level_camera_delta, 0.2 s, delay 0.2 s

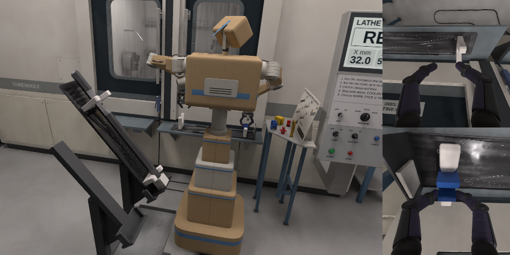R 491 774 1881, 5 95 30, -98 -1 20, 28, tips 0 -21 145, 0 23 146. L -25 628 1870, 14 93 35, -98 8 19, 37, tips 0 28 146, 0 -26 147. Base. Camera 1525, 2 40 92, 100 -4 0

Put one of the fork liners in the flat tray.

R499500499500500500501t500498500i500502500 L500500500500500500499i500500500 B500500500
